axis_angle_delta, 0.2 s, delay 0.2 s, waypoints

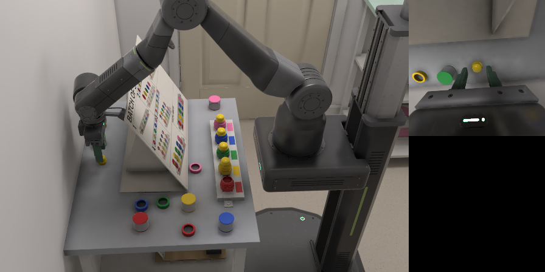R 641 -1 45, 0 0 -100, -1 100 0, 43. Base. Camera 385 1047 1013, -4 -75 -66, -100 5 0

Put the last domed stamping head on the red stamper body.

position: -0.1 0.2 -1.4
base: 0.0 0.0 0.0
